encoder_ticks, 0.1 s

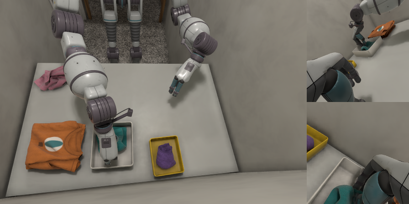R joints 58 8 -31 57 12 -66 26, 914 -107 50, -5 -1 -100, 100 -7 -5, 8, tips 19 44 152, 30 71 155, 6 74 154. L joints 19 19 2 109 47 -73 -31, 646 228 98, 19 -15 -97, -77 60 -24, 44, tips 21 -26 153, 30 -90 154, 6 -90 154. Torso joints 550. Base. Camera 1035 -42 822, -40 18 -90, 14 98 13
2708,2136,1700,2693,2183,1298,2349,8,19,44,152,30,71,155,6,74,154,2266,2262,2071,3285,2583,1222,1696,44,21,-26,153,30,-90,154,6,-90,154,550,0,0,2048

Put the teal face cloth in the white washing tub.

2697,2141,1699,2712,2174,1307,2357,31,23,31,154,30,85,155,6,83,154,2267,2262,2071,3286,2583,1221,1696,44,21,-25,153,30,-90,154,6,-91,154,550,0,0,2048
